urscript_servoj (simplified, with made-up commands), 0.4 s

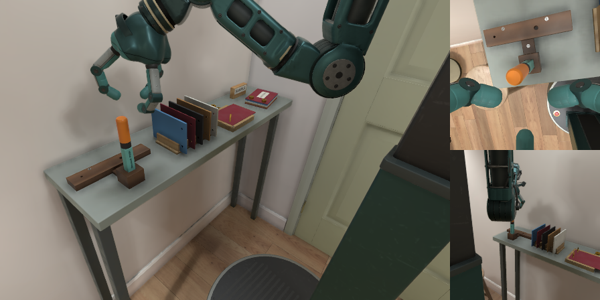R joints -42 -4 126 10 -68 165, 342 267 205, 18 18 -97, -52 -82 -25, 49, tips 0 -33 138, 29 16 137, -28 16 138. Torso joints 830. Base. Camera -99 470 412, 56 -61 -55, -70 -71 8
servoj([-0.7402, -0.0779, 2.2077, 0.1822, -1.1948, 2.8848])
rq_move(170)
set_thumb([0.000, -0.033, 0.138])
set_index([0.029, 0.016, 0.137])
set_middle([-0.028, 0.016, 0.138])
set_torso([0.830])
set_base([0.000, 0.000, 0.0000])

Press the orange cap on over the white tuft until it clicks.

halt
